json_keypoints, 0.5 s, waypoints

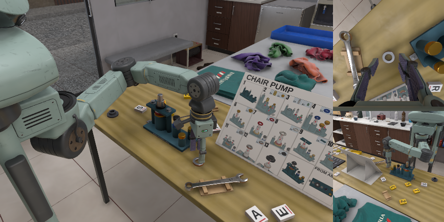R 568 -223 50, 0 -1 -100, 58 81 0, 52. Base. Camera 83 -575 598, 58 61 -54, 71 -70 -2
{"arm": {"points": [568.0, -222.1, 170.2, 546.9, -252.0, 50.3, 588.8, -193.5, 50.0]}, "base": [0.0, 0.0, 0.000]}

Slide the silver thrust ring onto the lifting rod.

{"arm": {"points": [569.5, -223.4, 139.7, 548.3, -252.9, 19.8, 590.3, -194.4, 19.7]}, "base": [0.0, -0.1, 0.000]}
